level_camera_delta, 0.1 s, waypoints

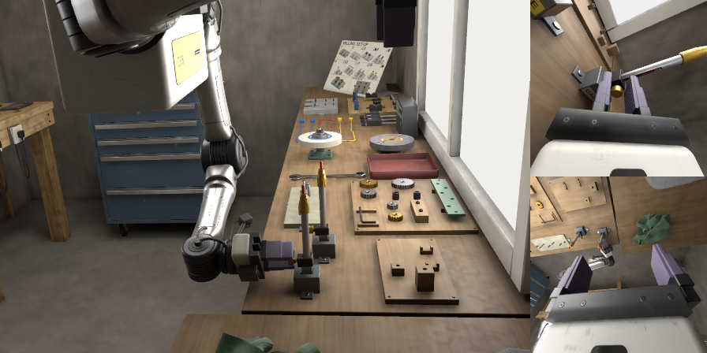R 178 68 774, 0 100 0, -10 0 -99, 94. L 12 491 932, 99 -2 -11, -8 -84 -53, 24. Camera 555, -2 33 94, 100 7 0

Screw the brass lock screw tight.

R500499497500500500500 L498504489474503506486
